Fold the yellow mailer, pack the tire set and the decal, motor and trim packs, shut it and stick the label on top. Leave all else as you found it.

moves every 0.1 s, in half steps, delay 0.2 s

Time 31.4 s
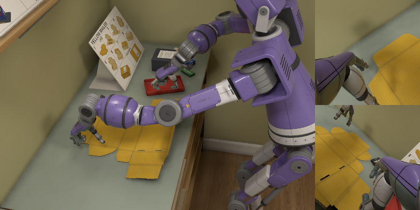C538 R499753601500600500400500498028t516517606i516577607m506544575r490540566e574701659 L421761530528596501592473473095t514508624i524399626m506398626r490460566e502705502

hold
hold
Ri500501501
Rt501498505i500504507m500500505
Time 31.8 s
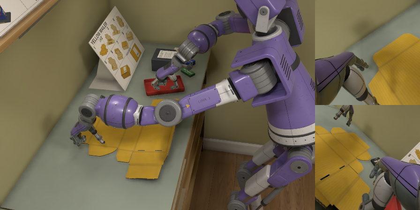C538 R499753602500600500400500498028t516517606i516577607m506544575r490540566e574701659 L421761530528596501592473473095t514508624i524399626m506398626r490460566e502706502

Rt503490513i502513515m499503523
Rt499480516i505522515m499525543
Rt499475510i507522508m500557542
Rt500482503i506513502m501558524
Rt500492500m501532505
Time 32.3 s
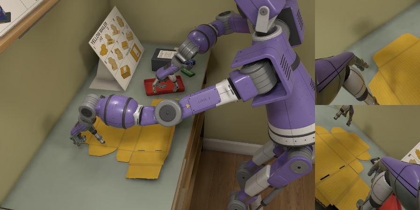C538 R499753602500600500400500498060t517502622i519597624m505557611r490540566e574701659 L421761530528596501592473473095t514508624i524399626m506398626r490460566e502706502

Rt499497500i501501500m501513500
Rt498498500
Rm500504500
hold
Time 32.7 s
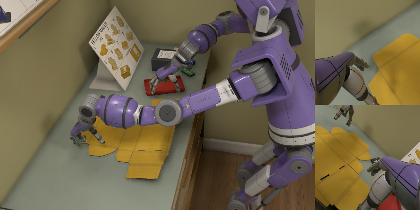C538 R499753602500600500400500498096t516489623i524606624m506604625r490540566e574701659 L421761530528596501592473473095t514508624i524399626m506398626r490460566e502706502

Rt500501500i500498501 Lt501499500i500498499
Rt500506501i500490501m500494500 L500498504500502500500t501494500i500503499m500505499
Rt500509501i500486501m500488500 L497492510502504501500t500495500i500509499m500510499
Rt500508501i500490500m500488500 L495490513503504502500t500495500m500505500
Rt500507500m500495500 L495490513503504502500t500495500i500503500m500505501
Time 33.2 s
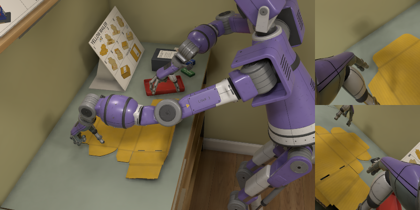C538 R499753602500600500400500498094t515492624i524598626m506603625r490540566e574701659 L421761530528596501592474472088t515504624i524402626m506401625r490460566e501705502

R499526502t500503500i500501500 L496492511502504501500t500495501i500502501m500503501r500500499
R498564503500502500500t500510501i500495500m500495500r500500499 Lt500485501i499507501m500509500r500500497
R496590502500504500500t500502500i500499500m500497500r501500500 Lt500497500i500501500m500501499r500500499
R496592502500506500500t500509500i500496500m500496500r500500499e504542481 Lt500489500i500505500m500504499r500500499
